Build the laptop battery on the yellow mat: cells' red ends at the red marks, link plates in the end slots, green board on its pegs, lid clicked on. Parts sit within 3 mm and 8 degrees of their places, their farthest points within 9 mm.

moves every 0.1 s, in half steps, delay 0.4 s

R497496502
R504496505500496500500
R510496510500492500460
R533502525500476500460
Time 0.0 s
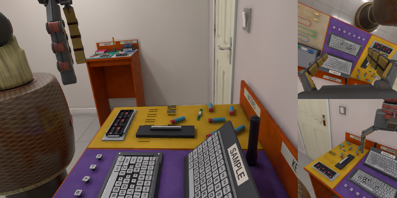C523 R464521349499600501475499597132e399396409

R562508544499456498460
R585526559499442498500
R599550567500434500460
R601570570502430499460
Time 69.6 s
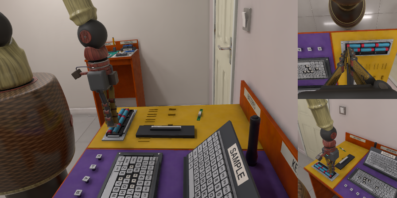C523 R459581412500600501516499599001e422413421

hold
hold
hold
hold
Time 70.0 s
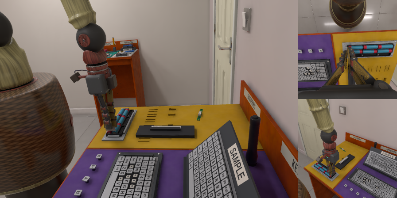C523 R458582411500600500516500599001e423415420

R498500504
R498504504
R498508504
R497512502
R498512501
R498508501
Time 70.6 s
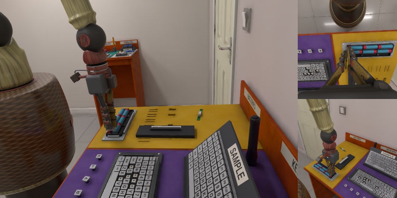C523 R458583411500600500516500599001e423415420

R499502498
R498500497
hold
R499500498
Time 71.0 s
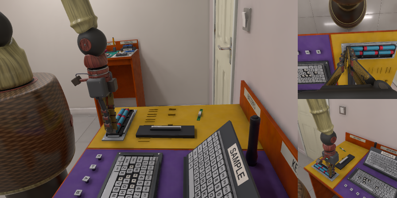C523 R458586412500600500516500599001e425417420

hold
R497500500
hold
hold
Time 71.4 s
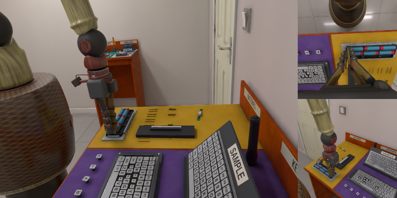C523 R458586412500600500516500599001e426417420

R497498500500500500510
R498498501
R497490502
R498482501
R498482497500500500504
R497490492
R496498491
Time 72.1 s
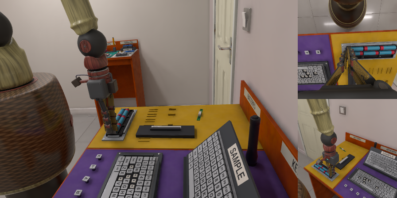C523 R458586412500600500516500599001e426417420

R498502491
R498504494
R499508498
R498510501
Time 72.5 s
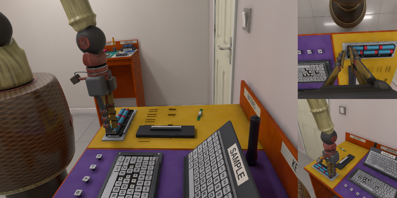C523 R458584411500600500516500599014e424416420

R497508502
R497508500
R497506500
hold
